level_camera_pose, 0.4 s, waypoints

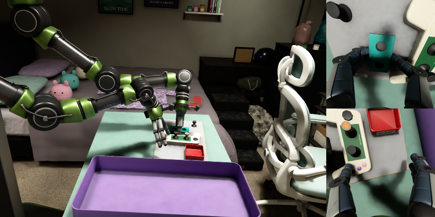R 38 539 916, 40 88 -25, -18 -19 -96, 126, tips 0 -75 145, 12 74 147, -12 74 147. L 108 572 1060, 0 100 5, -8 5 -100, 43, tips 0 29 144, 12 -31 146, -12 -31 146. Base. Camera 1399, 2 41 91, 100 -5 0
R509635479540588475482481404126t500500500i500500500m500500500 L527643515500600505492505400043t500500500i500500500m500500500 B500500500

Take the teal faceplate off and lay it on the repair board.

R509639478537587468481474405126t500499500 L528644515500600505492505400047t500503500i500497500m500497500
